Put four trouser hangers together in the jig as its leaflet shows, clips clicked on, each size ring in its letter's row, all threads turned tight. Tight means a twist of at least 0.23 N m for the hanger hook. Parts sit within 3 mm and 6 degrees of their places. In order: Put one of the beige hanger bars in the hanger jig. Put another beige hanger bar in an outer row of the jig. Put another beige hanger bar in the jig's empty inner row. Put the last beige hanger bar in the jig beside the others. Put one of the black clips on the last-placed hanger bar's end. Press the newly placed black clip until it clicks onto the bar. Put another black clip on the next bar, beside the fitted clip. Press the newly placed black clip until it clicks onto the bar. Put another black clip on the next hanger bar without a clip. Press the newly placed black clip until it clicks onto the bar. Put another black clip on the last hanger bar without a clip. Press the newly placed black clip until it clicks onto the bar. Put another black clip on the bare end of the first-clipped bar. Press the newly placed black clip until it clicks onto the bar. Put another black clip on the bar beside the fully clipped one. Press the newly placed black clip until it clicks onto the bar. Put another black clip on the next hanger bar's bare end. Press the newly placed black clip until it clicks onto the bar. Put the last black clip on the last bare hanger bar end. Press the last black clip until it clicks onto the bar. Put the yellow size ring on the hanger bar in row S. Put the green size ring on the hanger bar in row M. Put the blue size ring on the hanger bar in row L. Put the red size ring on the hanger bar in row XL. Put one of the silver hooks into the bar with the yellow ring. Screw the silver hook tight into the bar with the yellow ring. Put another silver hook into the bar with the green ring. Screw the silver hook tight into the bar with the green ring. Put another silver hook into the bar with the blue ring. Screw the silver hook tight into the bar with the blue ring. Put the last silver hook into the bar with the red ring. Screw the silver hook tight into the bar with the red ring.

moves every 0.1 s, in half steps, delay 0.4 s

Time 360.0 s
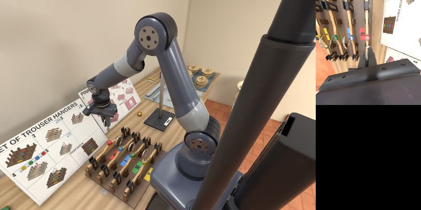C538 R445644392500600500402500521005e503529367

R499524491
R497540486
R498550484
R500544485
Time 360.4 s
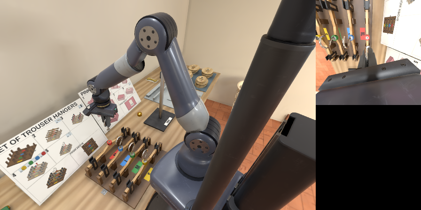C538 R446645392500600500402500521005e503529367

R500530489
R502516494
hold
hold
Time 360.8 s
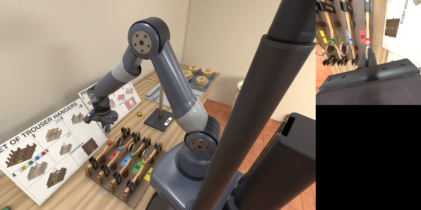C538 R445655388501600500402501521005e497533367

hold
R502502501498500499500
R501506503
R501510503
R502510501
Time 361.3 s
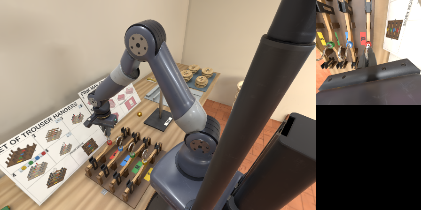C538 R445657388501600500402500521005e496534367

R503510499
R503510499
R502510501
R502508501
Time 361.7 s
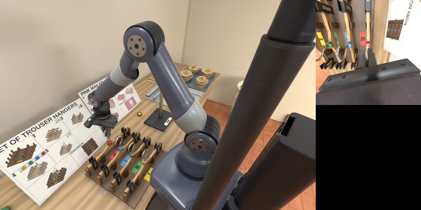C538 R445659388501600500402501521005e494535368

R502506501
hold
hold
R502502501
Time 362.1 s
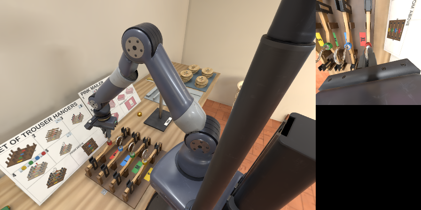C538 R445661388501600500402501521005e493536369

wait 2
R503502499499544502500
R503502499499588502500
R502502501497604501500
R500504500497606501500
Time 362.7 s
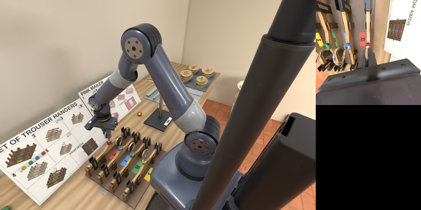C538 R445662388501600500402501521005e493537369

R500504500497608501500
R501504498497600501531
R501502498499564502500
R502502501499524502500
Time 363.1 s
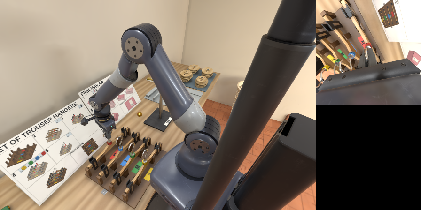C538 R445662388501600500439501579005e493537369

R502498501
hold
hold
R502498501500492500523
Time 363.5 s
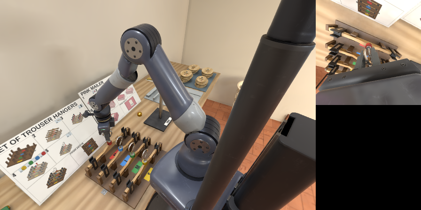C538 R445662388500600500483500598023e493537369

R502498501502450501500
R502498501502406501500
R503498499502384501500
R502500501500382500500
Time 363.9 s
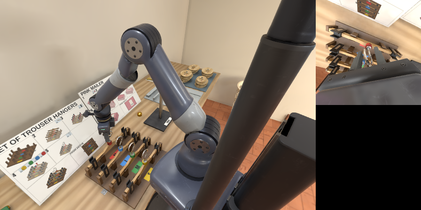C538 R445662388500600499481501598042e493537369

R502500501500378500500
R502500501500380500500
R503498499502382501500
R503498499502380501500
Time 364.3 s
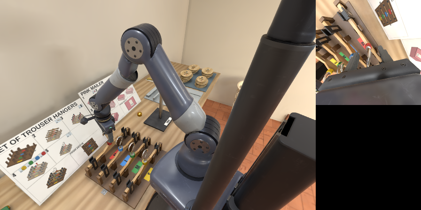C538 R445662388500600500417500556059e493537369

R502498501500380500500
R502500501501380498500
R502500501502378501500
R503498499502380501500
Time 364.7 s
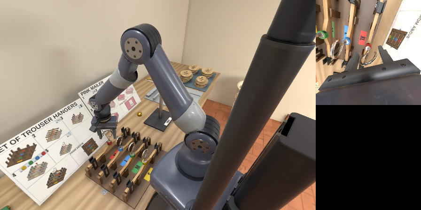C538 R445662388500600500405500470059e493537369

R504498502500382500500
R502498501501382498500
R502498501503380499500
R503498499502378501500
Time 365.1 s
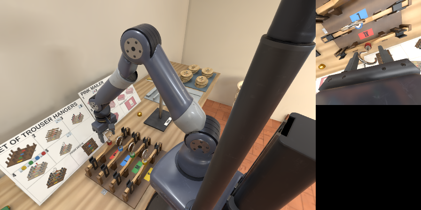C538 R445662388500600500464500407059e493537369

R503500499500382500500
R502500501500380500500
R502498501502382501500
R502498501502382501500
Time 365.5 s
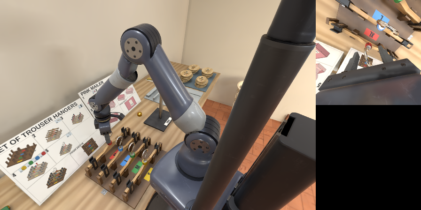C538 R445662388500600501551500414059e493537369

R502498501500380500500
R502500501500382500500
R502500501502378501500
R503498499502388501478
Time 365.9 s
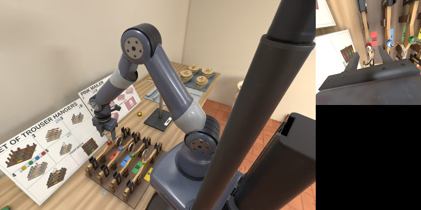C538 R445662388500600500599500486059e493537369

R501498498502428501500
R502498501500474500500
R502500501
hold
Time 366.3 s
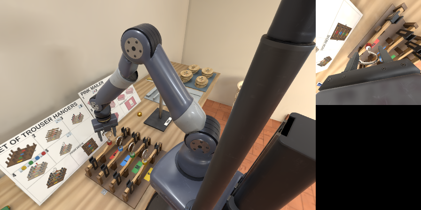C538 R445662388500600500575500567059e493537369

hold
R501498498500508500462
R503498499500550500500
R502500501500594500500
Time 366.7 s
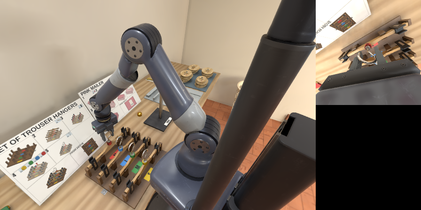C538 R445662388500600500566500575038e493537369

R502500501499614502500
R501498503499620502500
R503500503497622501500
R501502503499622502500
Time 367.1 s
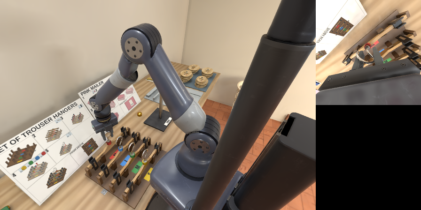C538 R445662388500600500589500546020e493537369

R501502503499618502500
R501502503497620501500
R501502503497622501500
R502502501499622502500
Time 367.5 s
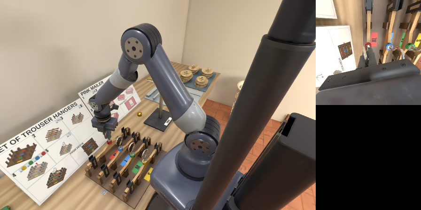C538 R445662388500600501592500460005e493537369

R502502501499622502500
R502500501499618502500
R502498501499620502500
R502498501499620502500
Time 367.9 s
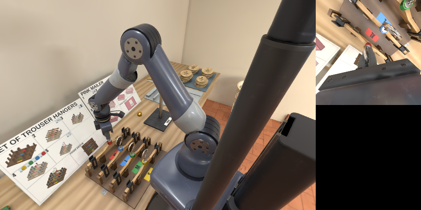C538 R445662388501600500536500407005e492537369

R502498501499620502500
R502498501497622501500
R502498501498620499500
R500500500500620500500
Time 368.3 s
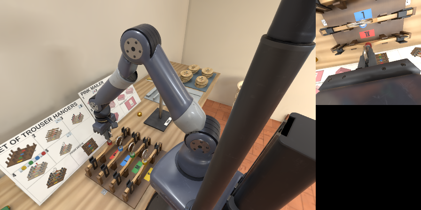C538 R445663388500600500441500419005e492537369

R501500498500620500500
R501502498499620502500
R501502498499620502500
R501502498500620500500
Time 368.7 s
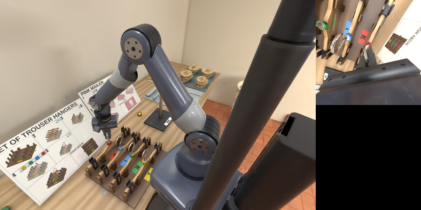C538 R445662388501600499400501497005e492537369

R501502498500618500500
R500502500499612502500
R498500499499570502500
R498500499501528503500
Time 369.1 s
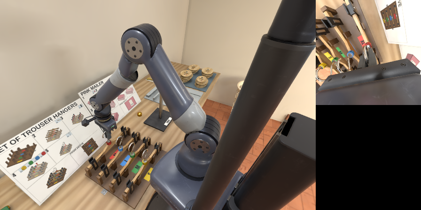C538 R445662388500600499435501576005e493537369

R498500499501504503500
hold
R502498501500500500500
hold
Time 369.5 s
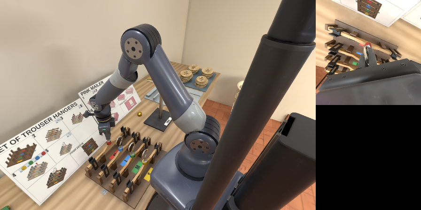C538 R445663388501600499484501599005e492537369

hold
hold
R502500501500500500531
hold
hold
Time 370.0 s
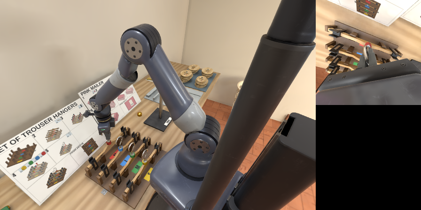C538 R445663388501600499484501599005e492537369

R503498499
hold
hold
R502498501500496500523
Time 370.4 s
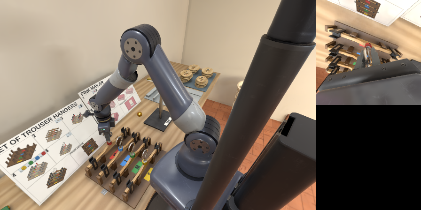C538 R445663388501600499484501599028e492537369

R500498500501458503500
R500500500501412503500
R500500500502388501500
R500498500500378500500
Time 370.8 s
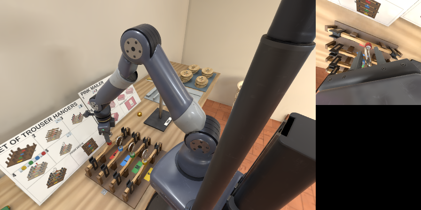C538 R445663388501600499483501599037e492537369

R503498499500378500500
R504500502500378500500
R502500501502380501500
R502498501502382501500
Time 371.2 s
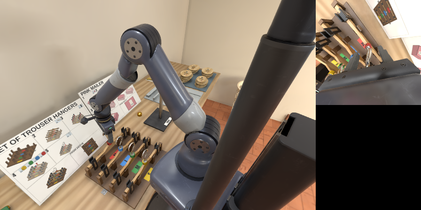C538 R444663388500600500420500560059e492537369

R503498499500380500500
R503498499501378498500
R502498501502380501500
R502498501502380501500
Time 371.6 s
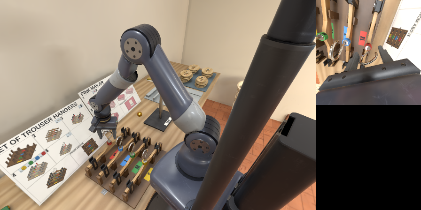C538 R445663388500600500403500475059e492537369

R502500501500380500500
R502500501501380498500
R502498501502382501500
R503498499502380501500
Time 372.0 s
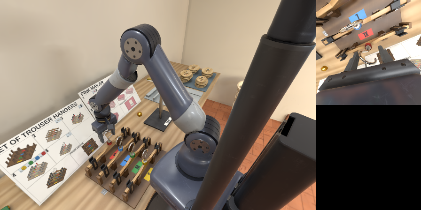C538 R445663388500600500460500408059e492537369

R503498499502380501500
R502500501500380500500
R502498501501378498500
R502498501502380501500
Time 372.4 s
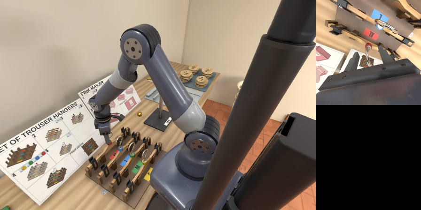C538 R445663388500600500547500412059e492537369

R502498501502382501500
R502500501502380501500
R501500498500382500500
R503498499500386500478
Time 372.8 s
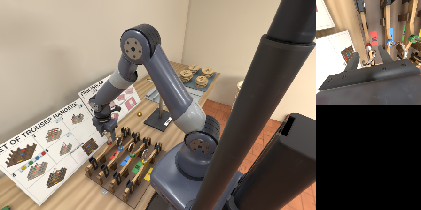C538 R445663388500600500598500482059e492537369

R502498501502420501500
R502498501502468501500
R502500501500494500500
R502498501500504500463
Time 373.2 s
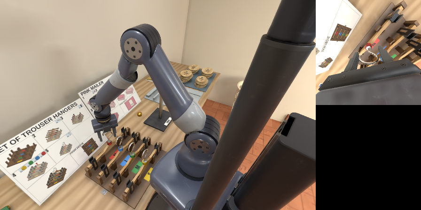C538 R445663388500600500576500564053e492537369

R502498501500540500500
R503498499500588500500
R503500499497614501500
R502500501497620501500
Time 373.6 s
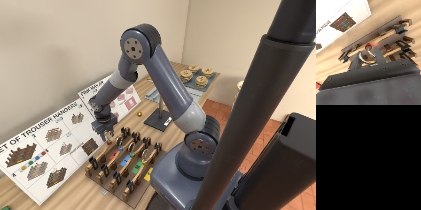C538 R444663388500600500567500574029e492537369

R502500501499620502500
R502500501499618502500
R500500500499622502500
R500500500497620501500
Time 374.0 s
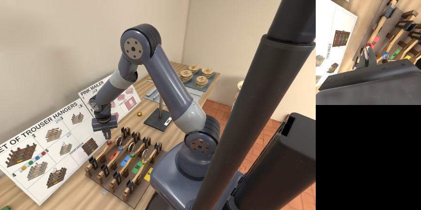C538 R445663388500600500598500519006e492537369

R500500500499620502500
R500500500499620502500
R502500501499622502500
R502500501499620502500
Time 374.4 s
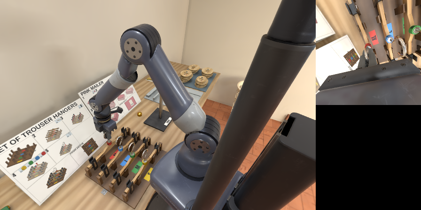C538 R445663388501600501568500427005e492537369

R502500501499618502500
R499500502499622502500
R499500502499622502500
R502500501501620503500
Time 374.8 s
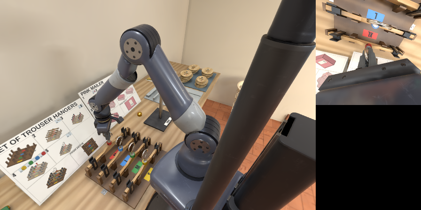C538 R445663388501600500486500401005e492537369

R502500501501620503500
R502500501499620502500
R501500503499622502500
R501500503499622502500
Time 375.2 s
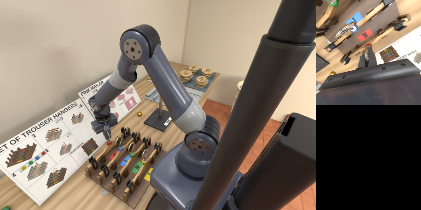C538 R445663388501600500414501449005e492537369

R502500501499618502500
R500500500499620502500
R500500500499622502500
R500500500499618502530
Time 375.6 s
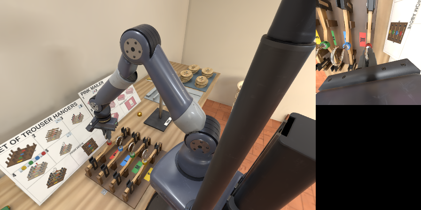C538 R445663388500600499407501536005e492537369

R502500501499578502500
R502500501499534502500
R502498501
hold
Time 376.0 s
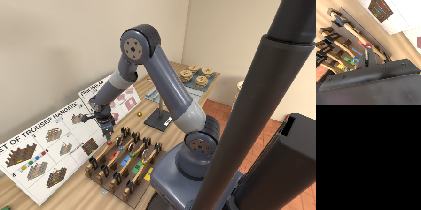C538 R445663388500600500459500591005e492537369

hold
R503498499500496500523
R503500499500460500500
R502500501500412500500
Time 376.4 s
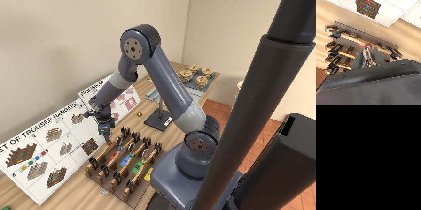C538 R445663388500600500484500599035e492537369

R502498501500386500500
R502498501502382501500
R502498501502380501500
R503500499500380500500
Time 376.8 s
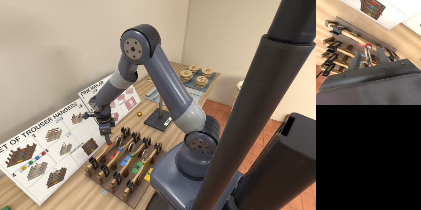C538 R445663388500600500463500593052e492537369

R503500499500380500500
R502498501502380501500
R502498501502380501500
R502498501503380499500
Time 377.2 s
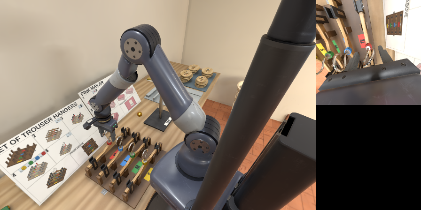C538 R445663388500600499402500519058e492537369

R502500501501378498500
R503498499500380500500
R502498501500378500500
R502498501502378501500
